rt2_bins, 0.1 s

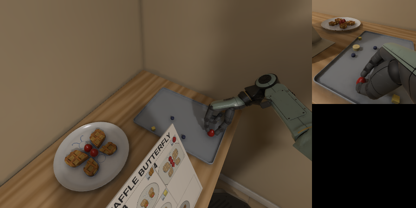R 396 -13 36, -29 44 -85, 83 55 0, 6, tips 20 39 149, 21 76 150, 8 52 90, -13 49 79. Base. Camera 217 390 593, 57 -36 -74, -52 -85 2

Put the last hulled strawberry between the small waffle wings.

0 128 128 128 128 128 128 246 128 128 128 128 128 128 128 128 127 128 128 128 128 128 128
